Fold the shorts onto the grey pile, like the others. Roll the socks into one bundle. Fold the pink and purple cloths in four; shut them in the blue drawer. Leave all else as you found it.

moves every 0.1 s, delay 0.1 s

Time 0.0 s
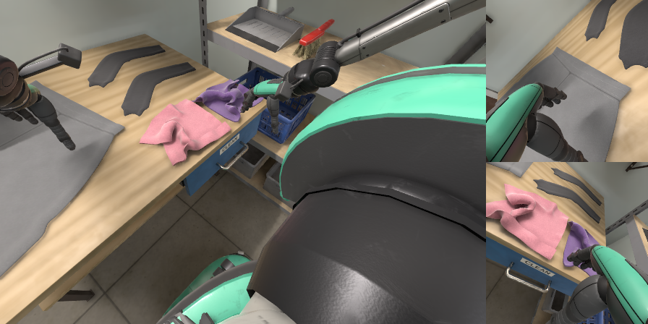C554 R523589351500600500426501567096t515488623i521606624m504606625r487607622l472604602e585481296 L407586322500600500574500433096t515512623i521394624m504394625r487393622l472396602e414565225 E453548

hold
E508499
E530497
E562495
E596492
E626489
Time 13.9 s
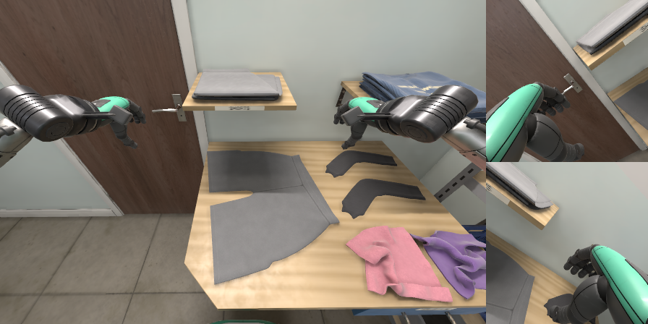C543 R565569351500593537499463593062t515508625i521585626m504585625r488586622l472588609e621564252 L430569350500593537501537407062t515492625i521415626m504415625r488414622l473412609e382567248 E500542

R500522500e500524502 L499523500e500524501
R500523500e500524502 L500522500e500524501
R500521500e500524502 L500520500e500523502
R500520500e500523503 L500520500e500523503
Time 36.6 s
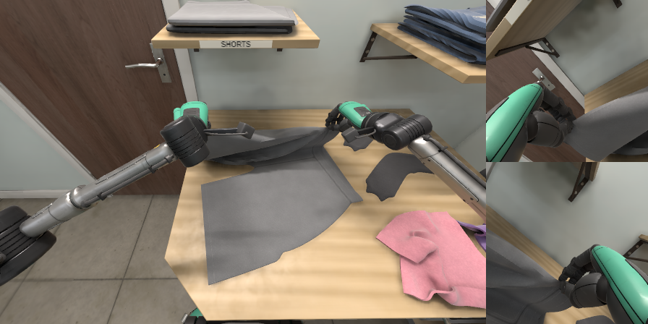C549 R570593368490588546482453586000t516547622i521558626m504555625r488551622l473553609e614575248 L473582349491588546516547413000t512453621i522447626m503444626r488452621l472450610e407577271 E500542

hold
Re499496499 L500498500e500495497
Le500496498
hold
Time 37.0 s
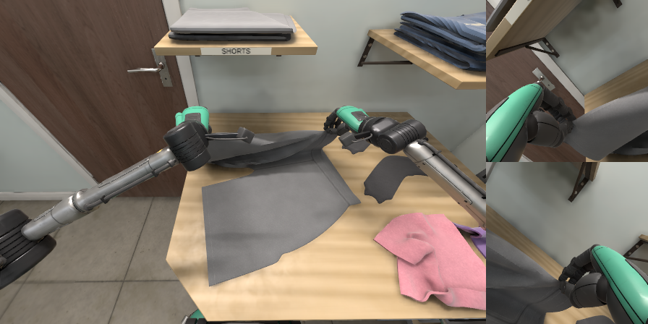C548 R570596369490588546482453586000t516547622i521558626m504555625r488551622l473553609e613575249 L473585350491588546516547413000t512453621i522447626m503444626r488452621l472450610e407577271 E500542

hold
hold
R500498500
hold
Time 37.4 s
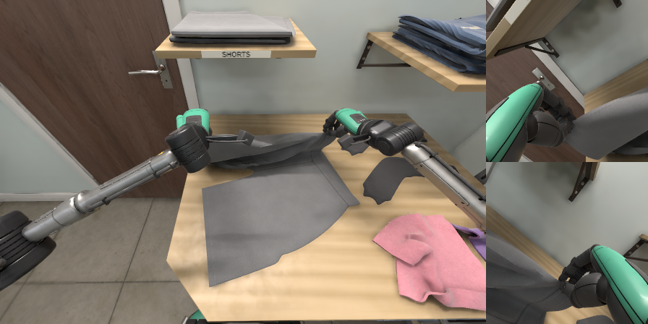C548 R570597369490588546482453586000t516547622i521558626m504555625r488551622l473553609e613576249 L473586350491588546516547413000t512453621i522447626m503444626r488452621l472450610e407578271 E500542

hold
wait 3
B499500500
B491498500
B476495500
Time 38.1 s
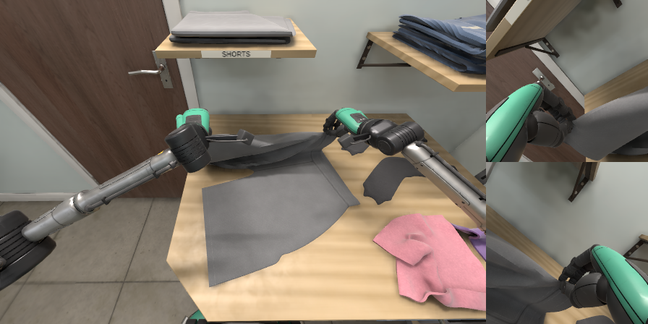C548 R570596369490588546482453586000t516547622i521558626m504555625r488551622l473553609e613576249 L473585350491588546516547413000t512453621i522447626m503444626r488452621l472450610e407577271 E500542

B462492500
B456490500
B459491499
B471494499
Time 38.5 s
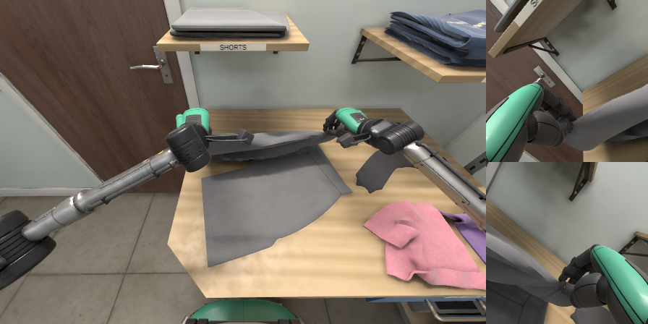C548 R570596369490588546482453586000t516547622i521558626m504555625r488551622l473553609e613576249 L473585350491588546516547413000t512453621i522447626m503444626r488452621l472450610e407577271 E500542

hold
Ll500501500
hold
hold
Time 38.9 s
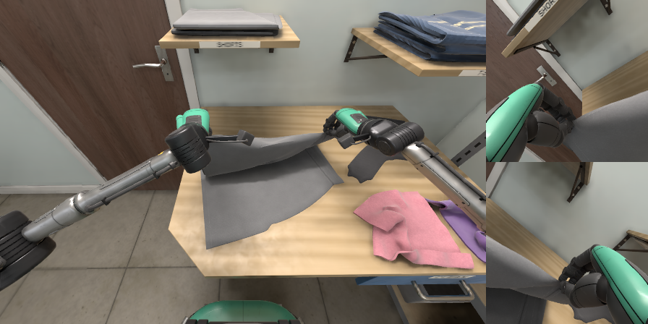C548 R570596369490588546482453586000t516547622i521558626m504555625r488551622l473553609e613576249 L473585350491588546516547413000t512453621i522447625m503444626r488452621l472450610e407578271 E500542

hold
hold
hold
hold
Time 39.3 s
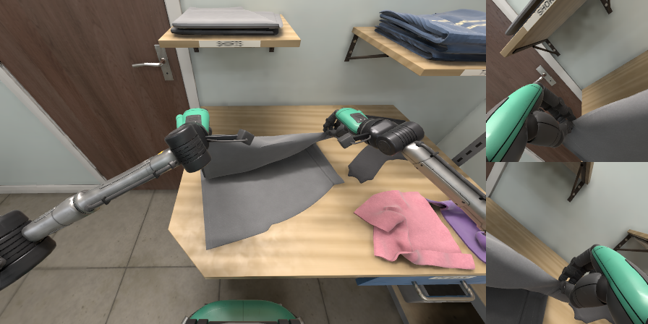C548 R570596370490588546482453586000t516547622i521558626m504555625r488551622l473553609e613576250 L473585350491588546516547413000t512453621i522447625m503444626r488452621l472451610e406578272 E500542

hold
hold
hold
R501501497 L501501495
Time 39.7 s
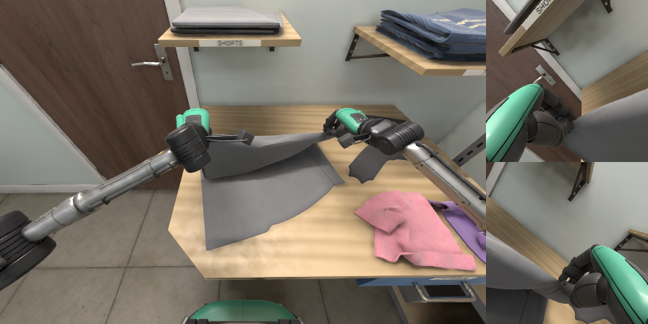C548 R570596369490588546482453586000t516547622i521558626m504555625r488551622l473553609e613576249 L473585350491588546516547413000t512453621i522447626m503444626r488452621l472451610e407577271 E500542

R501504496501500500500 L502503491
R502508493503499501500 L503507483499499500500
R503510490504499501500 L504509476
R503512487504499501500 L505512471499498500500
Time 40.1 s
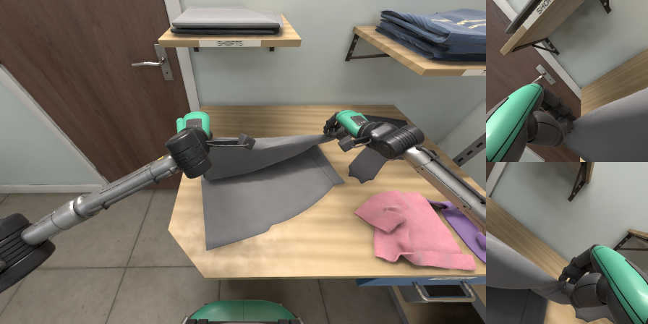C548 R570598368489587547481451585000t516547622i521558626m504555625r488551622l473553609e614576247 L474587347491589546517547413000t512453621i522447626m503444626r488452621l472451610e407578270 E500542

R503511487504499501500 L506513470
R503512488504498501500 L506513471499499499500
R504512488504498501500 L506514471498499499500e500507492
R503513488504499501500 L505515472498498500500e501506493
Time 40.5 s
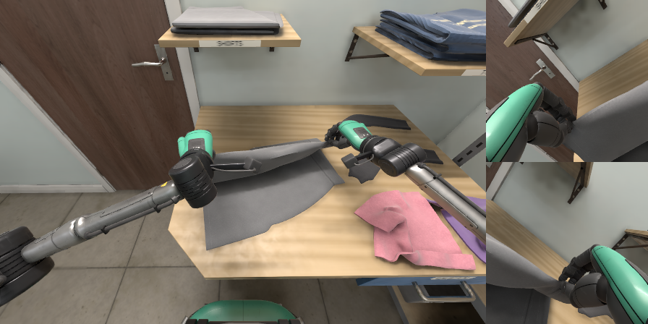C548 R572603363487584552481446582000t516547622i521558626m504555625r488551622l473553609e615577240 L476592335491589545519546413000t512453621i522447626m503444626r488452621l472451610e407582266 E500542

R503513488504499501500 L506516472
R503512489504499501500 L506517472499499500500
R503511490503499500500 L506518473498499500500
R503511490503500500500 L506518474498498500500
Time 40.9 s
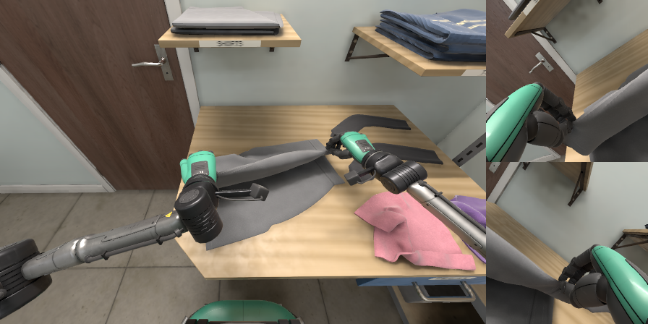C548 R573608359485581556480442579000t516547622i521558626m504555625r488551622l473553609e615579234 L478598324490590543520544413000t512453621i522447626m503444626r488452621l472451610e407585262 E500542

R502511490503500500500 L506519474
R503511490503500501500 L505520474499499500500
R502510490503499501500 L505521474498499500500e502507490
R503511489 L506521475e503507491
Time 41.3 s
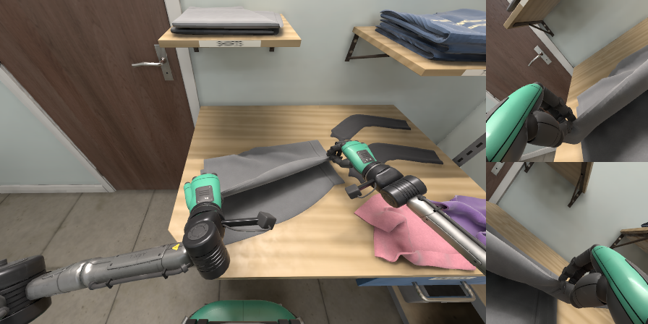C548 R574613354484578560480438576000t516547622i521558626m504555625r488551622l473553609e613581227 L481607312489591541522542412000t512453621i522447626m503444626r488452621l472451610e409590256 E500542

R503512489502500500500 L506521475499499499500
R503513489502500501500 L505520476499499499500e504511482
R502512489 L504518477e504512478
R501509491 L503514482e504510479
